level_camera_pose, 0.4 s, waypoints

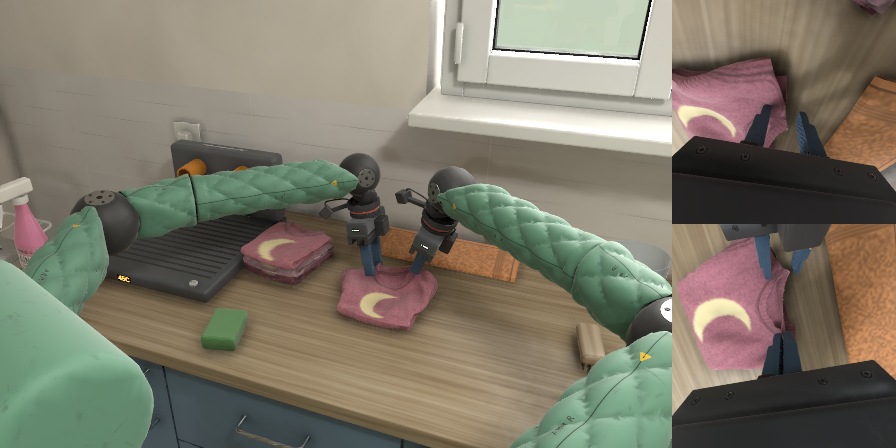R 153 676 1078, -23 94 26, 44 -14 89, 2. L 67 716 1145, 14 98 -14, 41 7 91, 36. Camera 744, -1 47 88, 100 2 0
R538669519477594526544486589002 L517679536514598486541507591036

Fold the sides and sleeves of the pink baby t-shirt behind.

R538669519477594526544486589000 L517680536514598485541508591036
